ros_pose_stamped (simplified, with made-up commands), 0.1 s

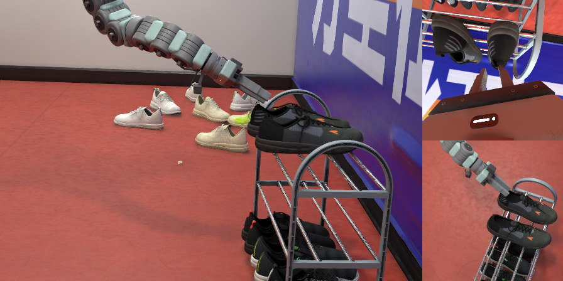R 527 -99 498, 87 -4 -49, -15 93 -35, 32. Camera 343 -2039 891, 2 97 -26, 100 -1 4
pose: {position: {x: 0.5270, y: -0.0986, z: 0.4978}, orientation: {x: -0.156, y: 0.849, z: -0.114, w: 0.493}}
gripper: {position: 0.0316}

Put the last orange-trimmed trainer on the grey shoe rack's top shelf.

pose: {position: {x: 0.4757, y: -0.0998, z: 0.5098}, orientation: {x: -0.158, y: 0.838, z: -0.117, w: 0.509}}
